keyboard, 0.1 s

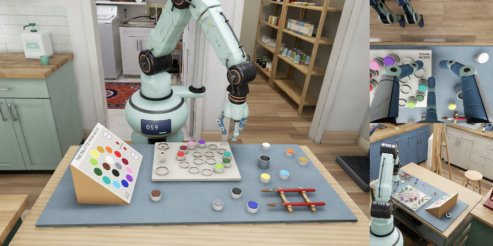R 195 502 904, 0 99 15, 89 7 -45, 39, tips 0 -28 146, 24 14 147, -24 14 147. Base. Camera 591, 1 45 89, 100 -3 0

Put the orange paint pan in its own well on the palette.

B 0 17 0.0
